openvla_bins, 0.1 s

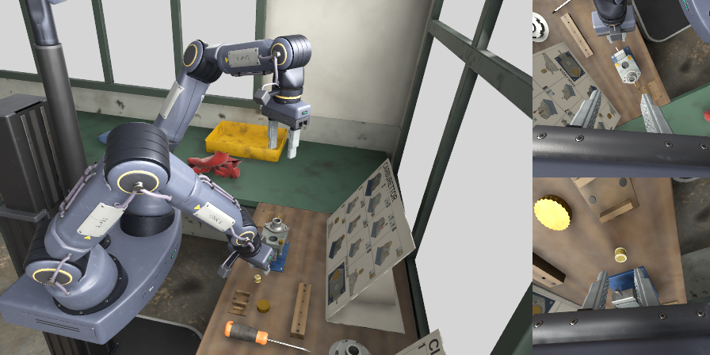R -19 242 994, 19 60 78, -84 -31 45, 34. L 38 -71 888, -6 86 50, -69 -40 60, 54. Base. Camera 757, 5 -86 -50

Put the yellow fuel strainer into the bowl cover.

127 130 129 128 128 128 79 128 128 128 128 128 128 124 128 128 128
